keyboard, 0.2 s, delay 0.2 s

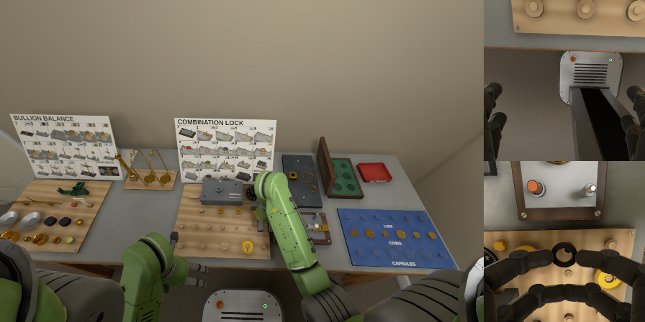R 82 720 275, 1 100 0, -3 0 -100, 20, tips 20 -17 132, 18 18 131, -18 5 129, -18 -5 129. L -183 676 87, 0 100 0, 100 0 -2, 126, tips 18 74 147, 18 -74 147, -18 -74 147, -18 74 147. Base. Camera 797, 0 79 61, 100 0 0

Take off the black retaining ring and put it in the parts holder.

R> a45 f11 x15 index 1 0 0
